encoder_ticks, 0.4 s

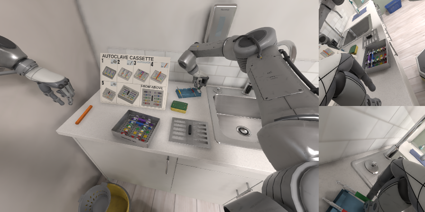R joints 96 55 -117 53 -93 86 -67, 718 -492 55, -1 -7 -100, -15 -99 7, 0, tips 17 40 134, 18 60 135, 7 47 73, -11 44 65. L joints 110 64 -125 77 -15 70 79, 630 232 173, 0 0 -100, 24 97 0, 7, tips 16 -34 134, 17 -67 135, 7 -47 80, -11 -43 71. Torso joints 694. Base. Head -18 41. Camera 138 -26 491, 72 -23 -66, -30 -95 0
3145,2670,713,2648,988,3025,1287,0,17,40,134,18,60,135,7,47,73,-11,44,65,3295,2779,628,2929,1874,2839,2947,7,16,-34,134,17,-67,135,7,-47,80,-11,-43,71,694,0,0,2048,1847,2511

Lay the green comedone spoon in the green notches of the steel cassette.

3239,2777,680,2935,946,3034,1393,0,18,51,130,19,50,132,7,48,69,-11,45,61,3296,2780,628,2929,1874,2841,2947,7,16,-34,135,16,-67,135,7,-47,80,-11,-43,71,693,0,0,2048,1848,2510
